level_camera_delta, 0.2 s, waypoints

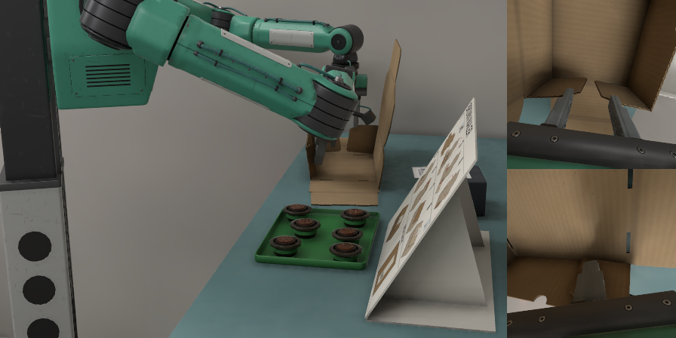R 143 554 1924, -16 93 32, -6 32 -95, 0. L 219 505 2087, -1 100 0, -99 -1 15, 49. Base. Camera 1475, -1 29 96, 100 2 0

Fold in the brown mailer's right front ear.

R524490455502507479500 L497517501500500501502 B500500500
